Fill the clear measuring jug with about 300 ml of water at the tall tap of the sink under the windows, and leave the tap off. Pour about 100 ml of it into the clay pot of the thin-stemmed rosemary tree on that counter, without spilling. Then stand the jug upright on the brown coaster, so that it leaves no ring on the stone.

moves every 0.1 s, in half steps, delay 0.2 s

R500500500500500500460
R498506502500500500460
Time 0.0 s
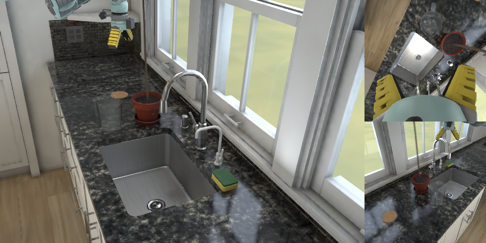C530 R446605587501600500533500594087e406560598

R491516502500502500460
R483536504500504500500e478530489
R472558508500506500464e465550480
R463578512500506500500e453566470
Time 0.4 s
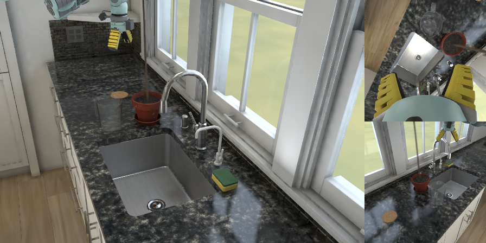C530 R444609588501600500535499594076e404562597

R456590515500508500500e447570460
R453598517500508500500e447572454
R452602516500508500500e449568452
R449602518502510498500e454564455
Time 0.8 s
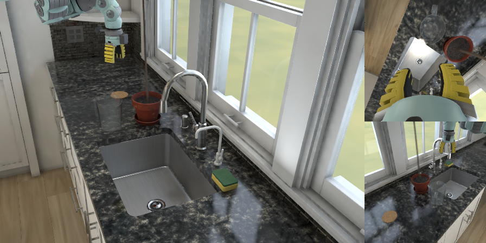C530 R436626591500600499539500592048e395576590

R449602518502510498500e459552465
R451600518502510498500e464540476
R451600520502508500500
R453594519502508500500
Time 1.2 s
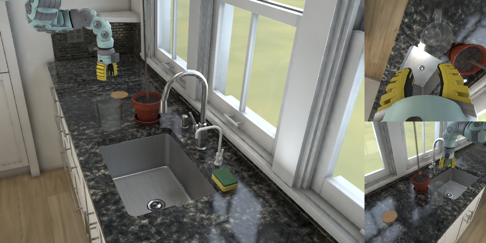C530 R425650594500600499545501589048e387587583

R459582518502508498500
R468562514500506498500
R482542508500504498500
R495522505
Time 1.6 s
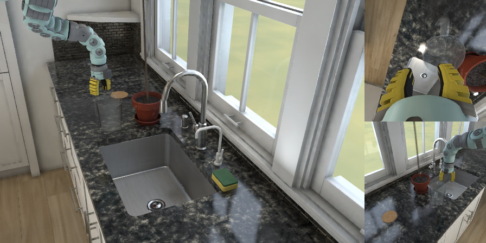C530 R417665597499600499549501587048e384593582

hold
hold
R502498500
hold
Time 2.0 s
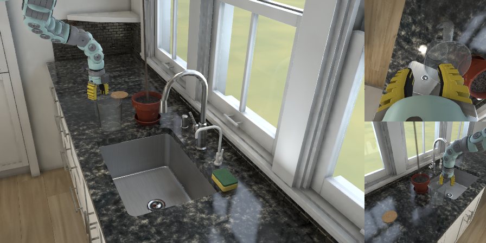C530 R416667597500600500550500587048e384594582

R502502500
R505510497
R509522496502498500500
R511540494502496500500
R511554494
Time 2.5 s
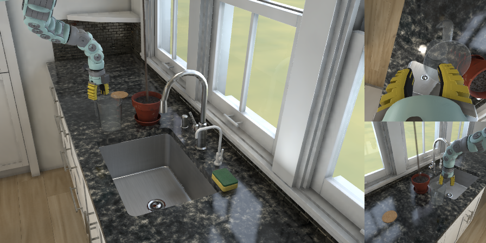C530 R417669597500600500550500587048e385596581

R506558493500496500500
R503552497
R500536498
R502520500
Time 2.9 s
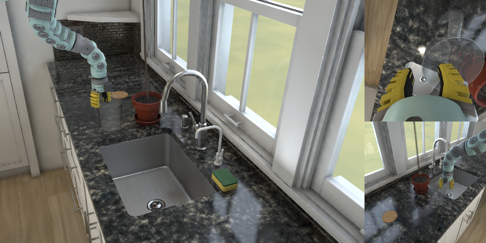C530 R419679596500600500548500588048e391602579

R498508498
hold
hold
R500500502502500500460
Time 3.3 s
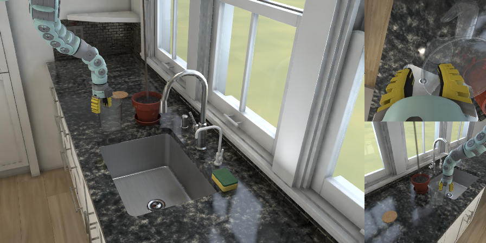C530 R419683595500600500548500588048e392603578

R500500502500500500460
R500500500500500500460
hold
hold
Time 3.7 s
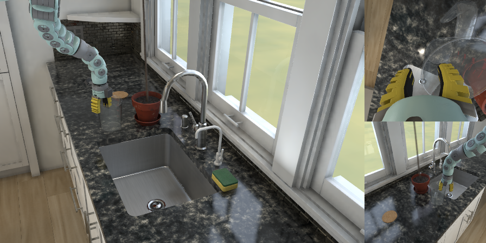C530 R419683596500600500548500588048e392603578

R500500500500500500460
hold
hold
hold
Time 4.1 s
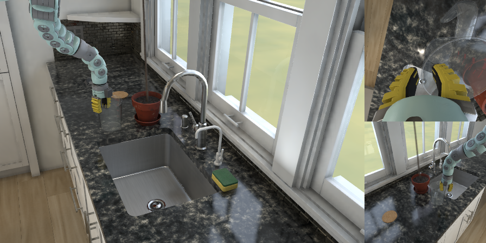C530 R419683595500600500548500588020e392603578

hold
hold
hold
hold
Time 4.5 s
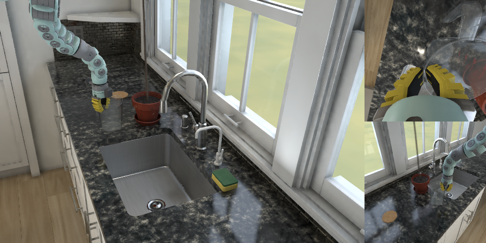C530 R419683596500600500548500588003e392603578

hold
R500496498
R501488496
R506476491
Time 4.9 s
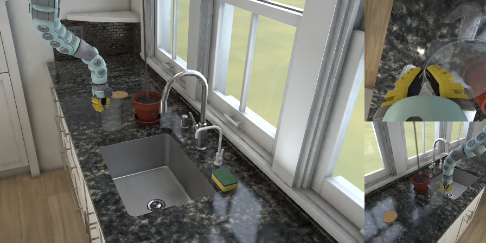C530 R419683596500600500548499588002e392603578

R514466483
R530458464500498500500
R540456449
R552464431498496500500
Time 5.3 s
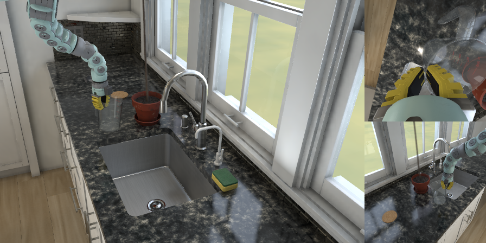C530 R421678593500600501547499588002e390601578

R560474423498496500500
R567484416498496498500
R567490416500496500500
R567492414500496500500
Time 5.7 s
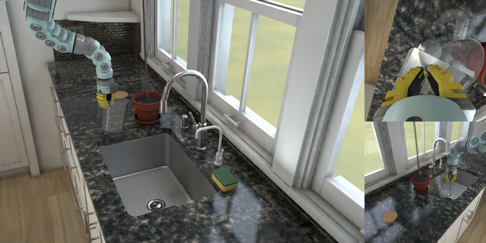C530 R431671579499600500545500589002e395602571

R567494414500496500500
R567494414500494498500
R567492416
R560492423500496498500
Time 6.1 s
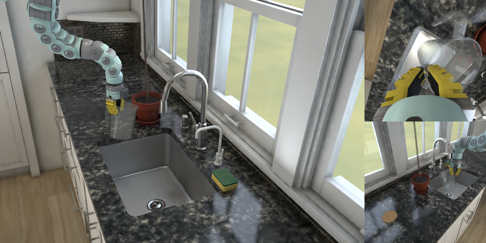C530 R445670562499600500543500590002e407605561

R553492436
R534496454500498500500
R523498470
R511498486
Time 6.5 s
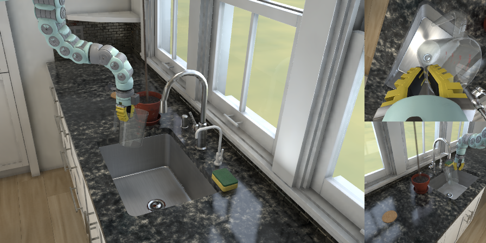C530 R456668547500600500540500591002e417605552

hold
hold
hold
hold
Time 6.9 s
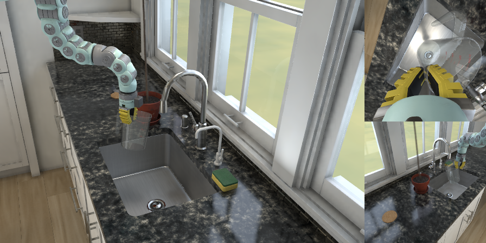C530 R458668544500600500540500592002e418605550

R500504500
R500512500e500512500
R500520500e498524500
R500530502e498536500
R500538500e500542500
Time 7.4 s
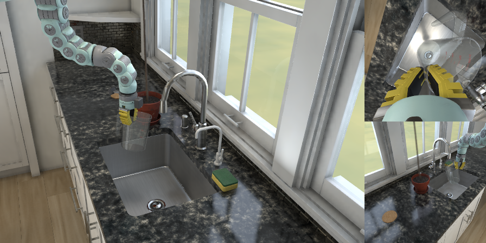C530 R458671544500600500540500592002e418607550

R500548500e500546500
R500556500e502548498
R502554500e502546498
R500546500e500544500
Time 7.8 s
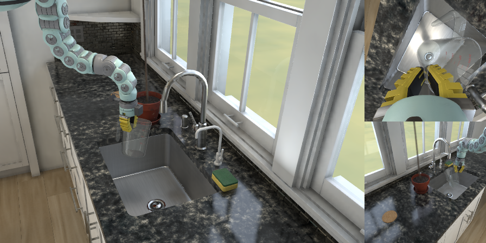C530 R458680544500600500540500592002e418616550

R500540500e498544500
R500542500e498546500
R500548500e500548500
R500546500e500546500
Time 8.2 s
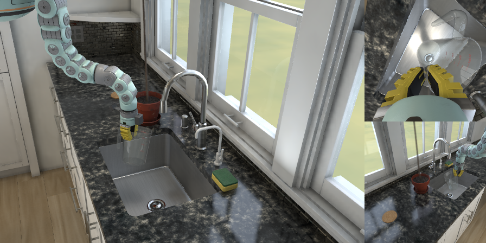C530 R458690544500600500540500592002e418625550

R500546500e500544500
R500542500e498544500
R498546500e498546500
R500542500e498546500
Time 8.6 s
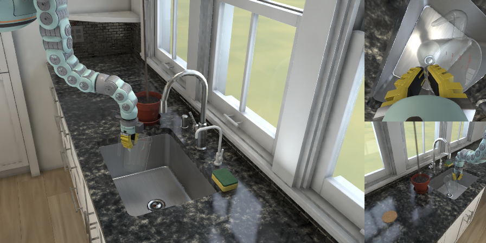C530 R458699544500600500540500592002e418634550

R500544500e500546500
R502546500e500546500
R500546500e500546500
R500544500e498546500
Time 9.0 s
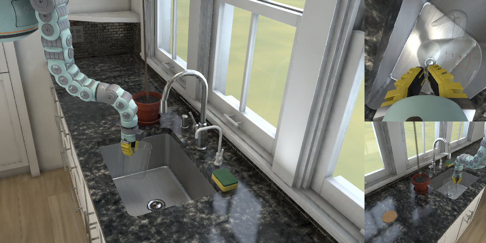C530 R458708544500600500540500592002e418643550

R500542500e498546500
R500546500e500546500
R500544500e500546500
R500544500e500546500
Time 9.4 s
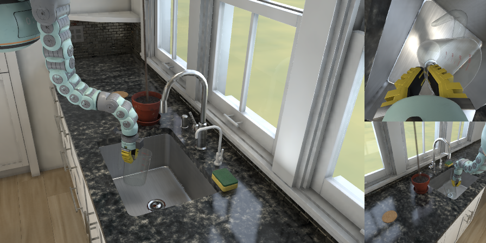C530 R458718544500600500540500592002e418653550

R500546500e500546500
R500544500e500544500
R500542500e500544500
R500540500e498544500
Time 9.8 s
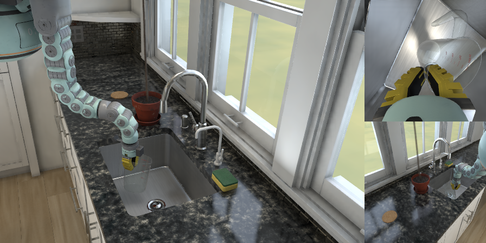C530 R458727544500600500540500592002e418662550

R500538500e498544500
R500530500e498540500
R502520500e498528500
R502510500
